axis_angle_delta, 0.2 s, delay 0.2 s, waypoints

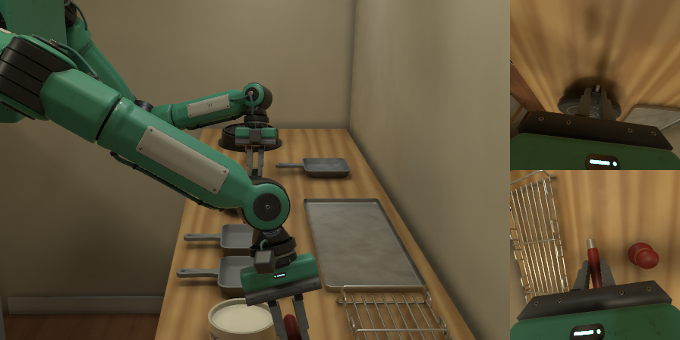R 724 -593 79, 25 -23 -94, -96 -15 -22, 20. L 606 268 58, 0 -38 -92, 100 0 0, 16. Base. Camera 719 -1443 617, -6 95 -31, 100 7 1

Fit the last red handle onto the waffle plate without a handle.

right position: -0.1 3.6 2.4; rotation: 0.73 -0.51 -0.45 13.0; gripper: 0.0
left position: 6.0 0.3 3.0; rotation: 0.45 -0.07 -0.89 17.6; gripper: 0.0
base: 0.0 -0.1 0.0
